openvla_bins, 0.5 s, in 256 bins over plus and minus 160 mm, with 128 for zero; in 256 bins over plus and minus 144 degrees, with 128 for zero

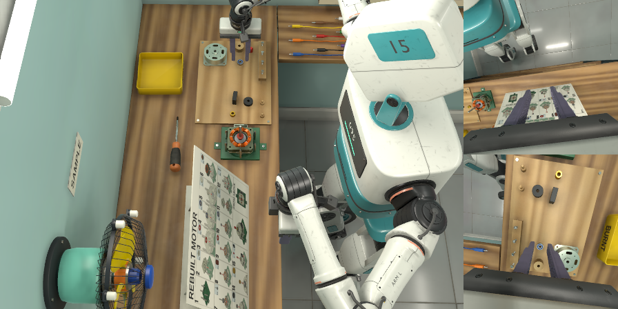R 28 -330 1885, 1 47 88, -100 -2 2, 33. L 127 179 1366, 0 46 89, -2 89 -46, 51. Base. Camera 1578, -1 -46 -89

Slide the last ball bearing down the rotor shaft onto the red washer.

128 120 136 128 128 128 67 128 128 128 128 128 128 101 128 128 128
